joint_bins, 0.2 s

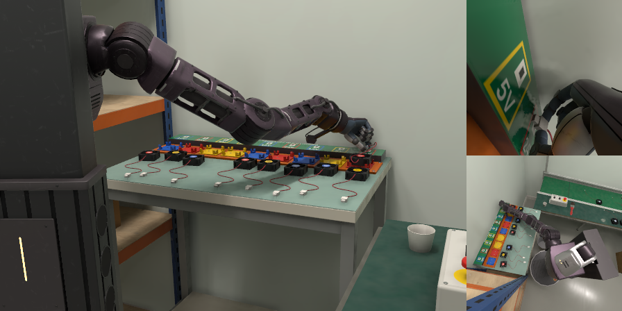R joints 22 50 13 52 -5 -44 -4, 420 -725 31, -24 -67 -70, 88 -46 13, 2, tips 14 28 90, 17 49 91, 5 38 53, -9 36 47, -18 35 43. Torso joints 625. Base. Camera -962 -442 379, 97 7 -25, 6 -100 -3

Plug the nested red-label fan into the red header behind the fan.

128 128 128 128 128 128 128 0 128 128 128 128 128 128 128 128 128 128 128 128 128 128 128 128 128 128 128
